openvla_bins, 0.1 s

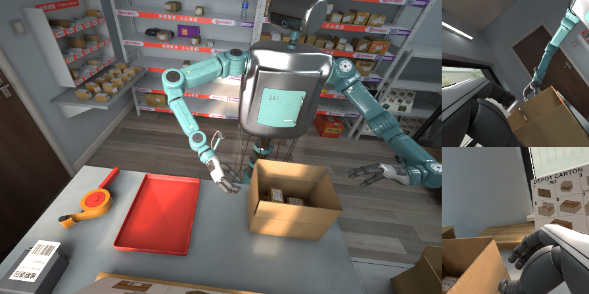R 63 137 750, 79 53 31, -12 63 -77, 29, tips 15 25 124, 21 69 125, 4 69 125. L 503 119 742, -71 43 56, 70 45 55, 96, tips 15 12 123, 21 -106 124, 4 -106 126. Base. Camera 797, 6 -75 -66

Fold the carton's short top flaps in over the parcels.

131 133 128 129 126 129 79 128 128 128 128 128 128 128 128 128 123 129 127 118 132 131 255 128 128 128 128 128 128 128 128 128 128 128 128
